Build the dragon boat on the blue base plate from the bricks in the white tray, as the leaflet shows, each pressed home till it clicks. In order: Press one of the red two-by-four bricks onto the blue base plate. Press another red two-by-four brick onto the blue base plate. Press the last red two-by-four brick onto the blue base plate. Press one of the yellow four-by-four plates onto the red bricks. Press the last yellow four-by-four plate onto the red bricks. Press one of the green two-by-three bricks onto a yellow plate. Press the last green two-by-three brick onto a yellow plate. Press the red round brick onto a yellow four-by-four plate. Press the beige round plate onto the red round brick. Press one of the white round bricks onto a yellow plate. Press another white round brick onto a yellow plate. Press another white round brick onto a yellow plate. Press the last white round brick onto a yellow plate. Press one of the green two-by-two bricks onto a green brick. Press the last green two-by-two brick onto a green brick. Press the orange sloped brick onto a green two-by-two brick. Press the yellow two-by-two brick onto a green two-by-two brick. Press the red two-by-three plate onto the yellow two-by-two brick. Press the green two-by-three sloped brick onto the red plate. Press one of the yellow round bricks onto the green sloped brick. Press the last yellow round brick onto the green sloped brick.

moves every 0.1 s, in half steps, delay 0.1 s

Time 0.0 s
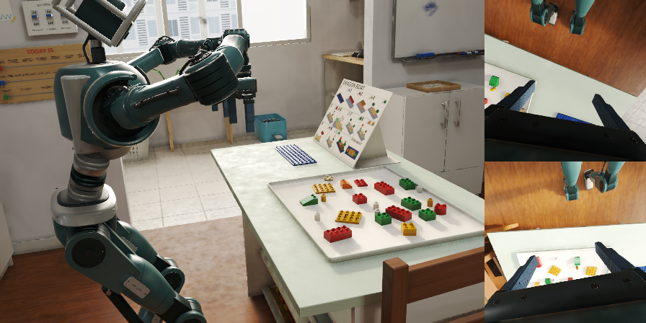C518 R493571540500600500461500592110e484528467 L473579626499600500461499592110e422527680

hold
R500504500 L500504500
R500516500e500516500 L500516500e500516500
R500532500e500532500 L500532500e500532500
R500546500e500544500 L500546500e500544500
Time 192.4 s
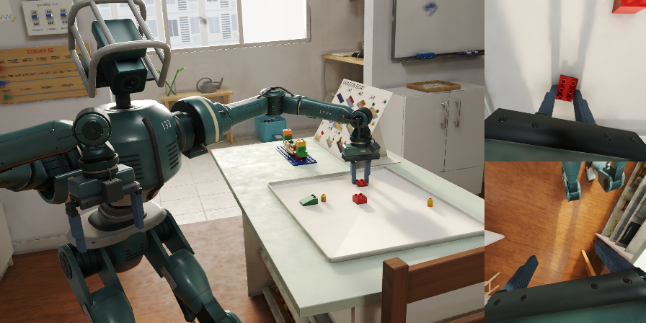C518 R431598442500600500570500571110e360556423 L585639602499600501400499494031e517572630

hold
L498476504
L493450511500498500500
L476432538500496500500e470456523
L461432566498496501500
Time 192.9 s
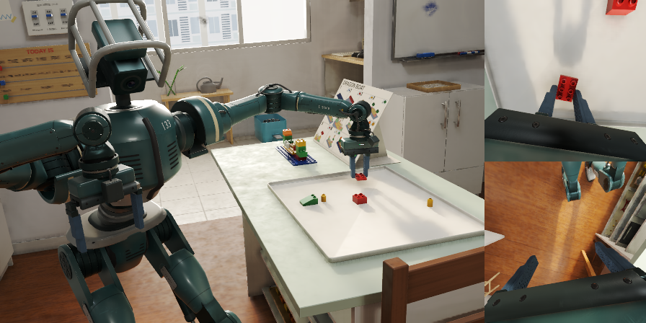C518 R431598442500600500570500571110e360556423 L583630605500600501400500492031e514567633

L446438592498494501500
L437448604500494500500
L434456611500492500500
L433464613501492502500
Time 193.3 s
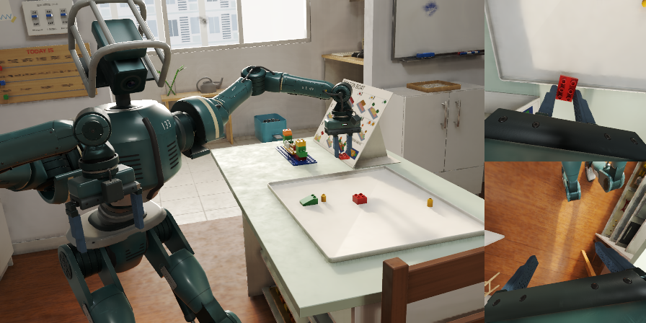C518 R431598442500600500570499571110e360556423 L573620623500600501401500489031e503554638

L433472616501494502500e426474524
L431476617501494502500
L431482617500492500500
L432486614501492502500
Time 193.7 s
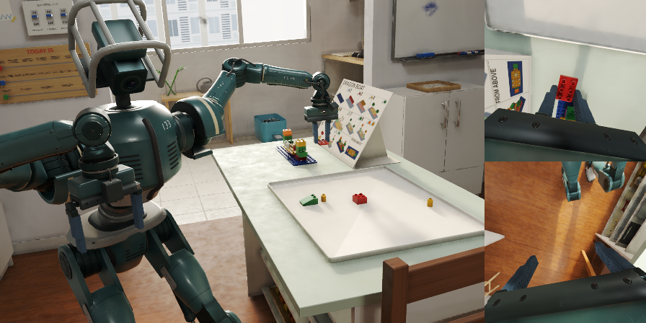C518 R431598442500600500570499571110e360556423 L557613650500600501402500483031e483546644

L438494609501492502500
L445502594501494502500
L461512566500496500500
L476518541
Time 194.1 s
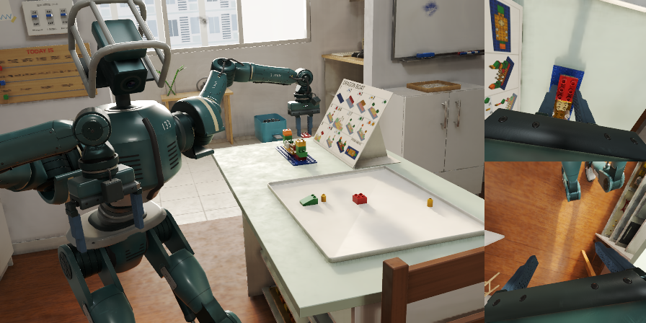C518 R431598442500600500570499571110e360556423 L546613669499600500402499478031e476547646

L492514517
hold
hold
hold
L499508498
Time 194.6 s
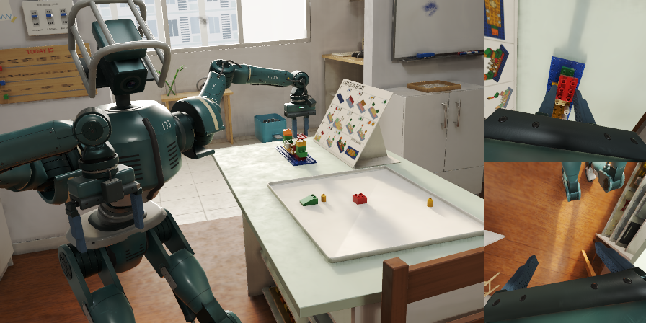C518 R431598442500600500570499571110e360556423 L544615672499600500402499478031e475548647

L499514498
L500512500
hold
L500502500
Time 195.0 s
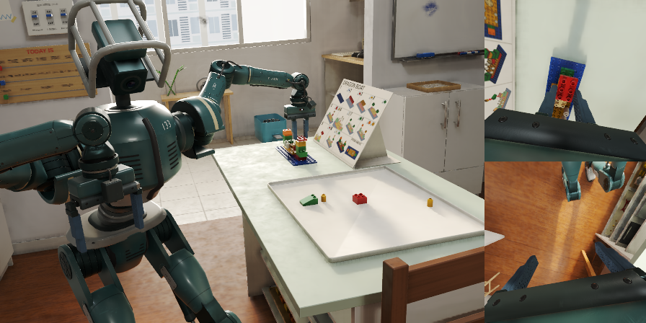C518 R431598442500600500570500571110e360556423 L544617672499600500402499478031e475549647

L500502500
L500504500
hold
L500502500
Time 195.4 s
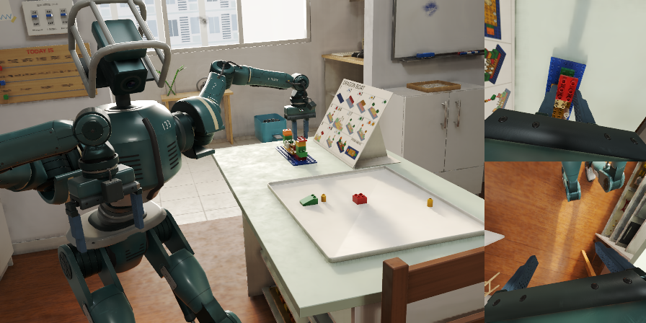C518 R431598442500600500570499571110e360556423 L544618672499600501402499478031e475549647

L500506500
L500512500
L500520500
L500520500501500502500
hold
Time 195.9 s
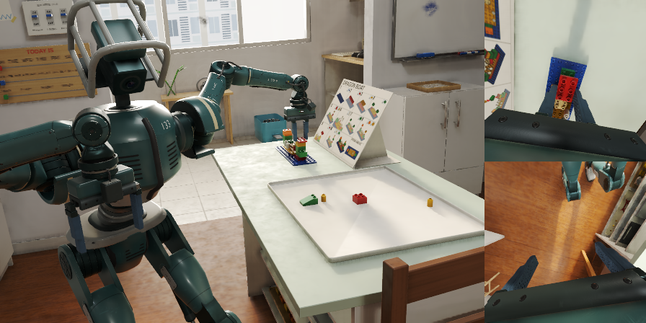C518 R431598442501600500570499571110e360556423 L544619672500600501402500478031e475549648

L500512500
hold
hold
L500506500
L500502500501500502510
L500500500501500502506
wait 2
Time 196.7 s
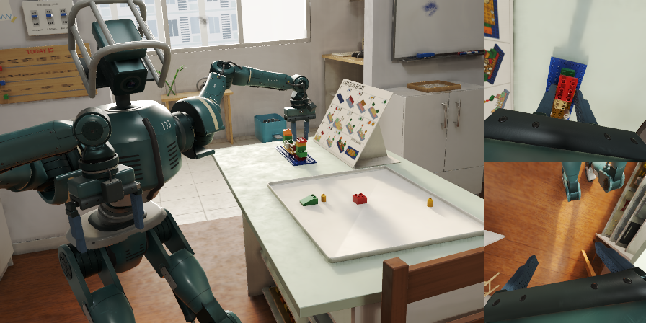C518 R431598442500600500570500571110e360556423 L544619672499600501402499478038e475549647

hold
hold
L501480490500496500500
L500462477497490499503
L498460443497476499500e481474493
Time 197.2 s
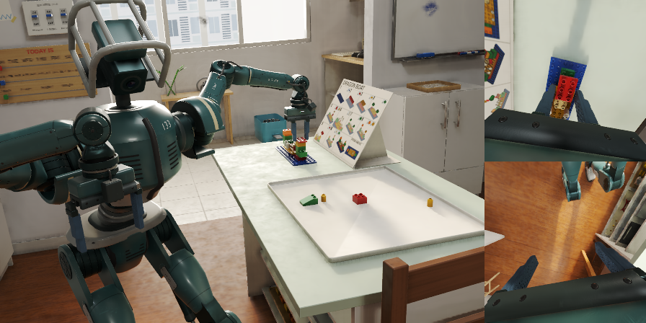C518 R431598442500600500570500571110e360556423 L544618671499600501403499477037e475548647

L497468411497460499500
L497482384496450498500
L495492374496446498500
L496500371495444499500
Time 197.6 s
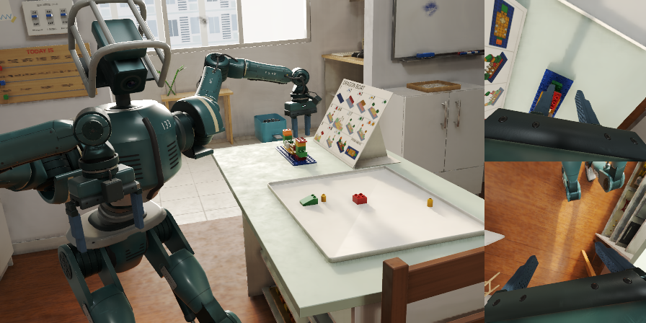C518 R431598442500600500570500571110e360556423 L543611651501600499414500449040e470539643

L496504371495444499500
L495510369495444496500e509472480
L495514369495444496500e513502499
L498516370495444496500e525512503
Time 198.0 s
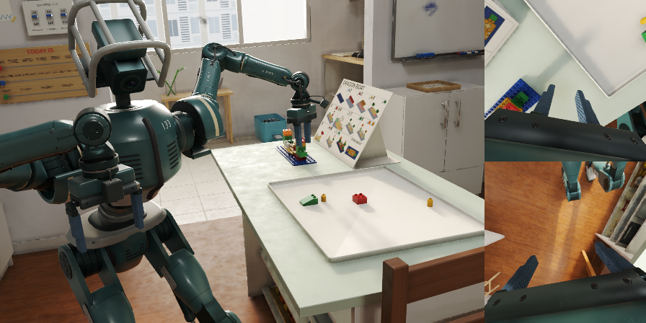C518 R431598442500600500570500571110e360556423 L542612624503600498441501419040e471533640

L499518372497444495500e542496488
L496522371498444497500
L495526374498444497500
L496532376497444495500
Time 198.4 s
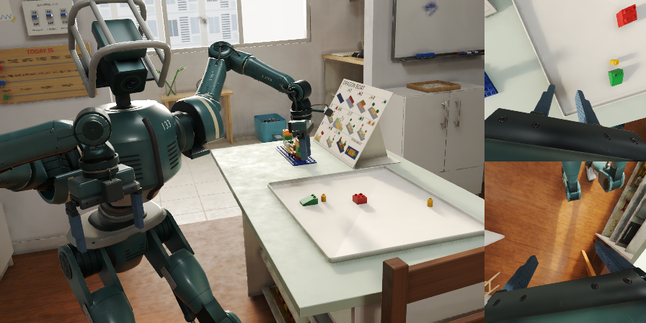C518 R431598442500600500570500571110e360556423 L542615600507600499472501404040e479532637

L497538380497446495500
L497542392498452497500
L497544411501460497500
L497540438499472498500
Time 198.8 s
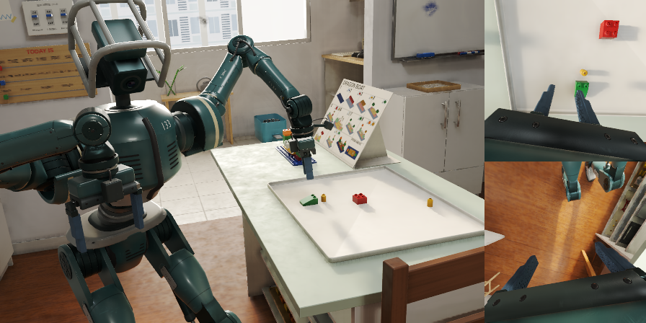C518 R431598442500600500570500571110e360556423 L541623576510599503510502400040e497528626

L500534465499484498500
L501520486
L502508496
hold
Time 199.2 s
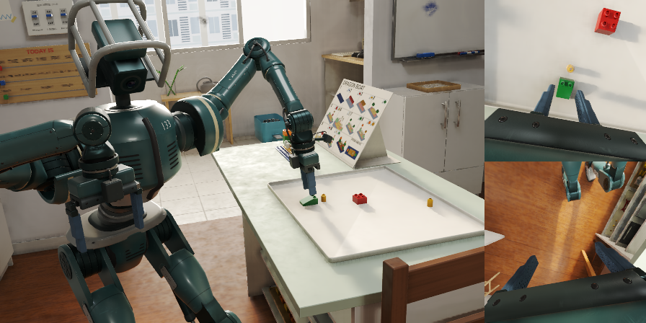C518 R431598442500600500570500571110e360556423 L540630567511599505524502403040e508531619

hold
L501510502
L501520502
L500528500
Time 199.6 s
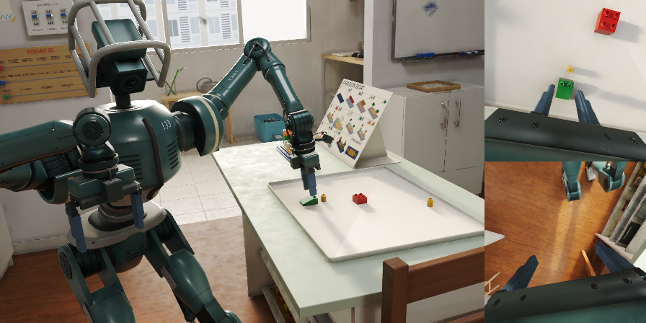C518 R431598442500600500570499571110e360556423 L541631567511599504523502403040e509532619

L502530499
L500526500
L500518500
L500510500
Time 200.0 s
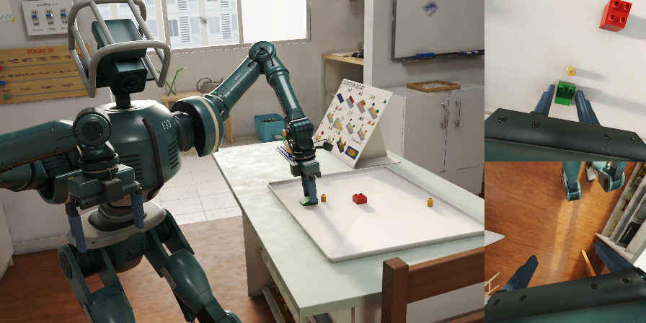C518 R431598442500600500570500571110e360556423 L541637567511599504523502403040e512534618

hold
hold
L500500500500500500460
hold
